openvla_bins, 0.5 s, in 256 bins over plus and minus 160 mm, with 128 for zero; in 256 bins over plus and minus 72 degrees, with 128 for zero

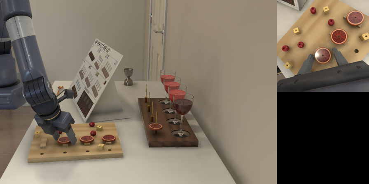R -243 152 1106, 19 69 70, 91 15 -39, 58. Base. Camera 1348, 3 -95 -31

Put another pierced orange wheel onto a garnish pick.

128 129 129 128 128 128 89 128 128 128
